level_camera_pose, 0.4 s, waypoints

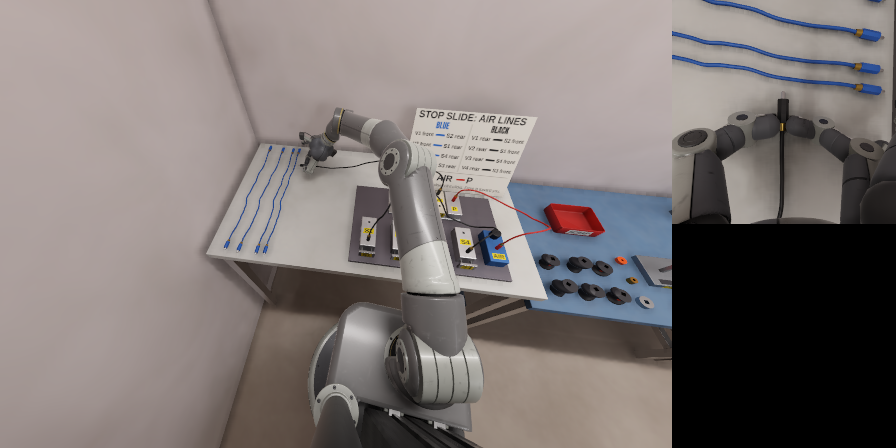R -135 698 765, -57 81 10, 6 -8 99, 5, tips 0 -16 158, 30 118 162, 0 12 160, -30 116 164. Base. Head 13 57. Camera 1546, 0 84 54, 100 0 0
R466674441443581510506492599005t500500500i500500500m500500500r500500500 B500500500 E500500

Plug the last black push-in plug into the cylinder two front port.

R466671441443581510506492599000t500507496i500489507m500489494r500497503
